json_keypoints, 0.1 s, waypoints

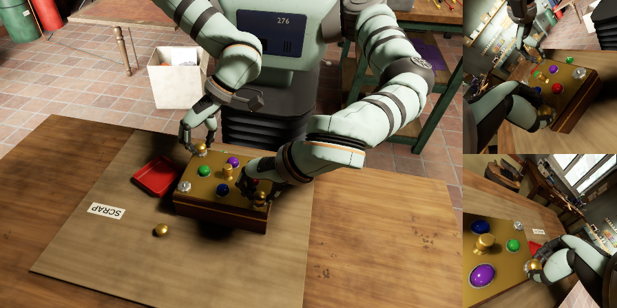R 506 -76 114, 1 0 -100, 59 -81 1, 19, tips 12 24 105, 20 55 105, 5 55 105. L 606 75 114, 1 0 -100, 17 99 0, 18, tips 13 -24 104, 21 -55 105, 5 -55 105. Base. Camera 947 119 558, -68 -20 -70, -26 97 -2
{"right": {"points": [505.2, -75.5, 234.3, 494.6, -60.1, 114.2, 517.3, -91.4, 114.4], "thumb": [12.2, 23.7, 104.9], "index": [20.2, 54.8, 105.4], "middle": [5.4, 55.1, 105.3]}, "left": {"points": [605.0, 75.0, 234.2, 608.9, 93.6, 114.2, 602.6, 56.1, 114.2], "thumb": [13.3, -24.4, 103.7], "index": [20.6, -54.7, 105.2], "middle": [5.0, -55.4, 104.9]}, "base": [0.0, 0.0, 0.000]}

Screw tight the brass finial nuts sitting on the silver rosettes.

{"right": {"points": [507.2, -75.0, 234.5, 492.0, -60.7, 114.5, 521.5, -90.0, 114.5], "thumb": [12.1, 22.7, 104.9], "index": [21.4, 57.0, 104.5], "middle": [5.4, 57.5, 104.4]}, "left": {"points": [605.2, 75.0, 233.5, 605.5, 95.8, 113.5, 605.7, 54.0, 113.5], "thumb": [13.4, -21.7, 103.8], "index": [20.8, -57.2, 105.2], "middle": [5.0, -58.0, 105.0]}, "base": [0.0, 0.1, 0.000]}
